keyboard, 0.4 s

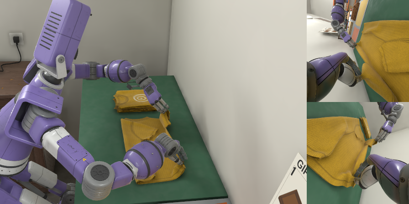R 151 927 1120, 55 83 8, -17 2 98, 0, tips 16 44 122, 21 58 125, 4 55 123, -12 53 122. L 83 864 1431, 63 77 9, -17 2 99, 0, tips 16 -43 122, 20 -57 125, 4 -55 124, -12 -52 122. Base. Camera 985, 2 50 87, 100 -4 0

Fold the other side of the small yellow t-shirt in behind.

R> a11 f2 s2 i1 l6 L> a36 f8 s6 q1 l4 thumb 0 -1 0 middle 0 2 0
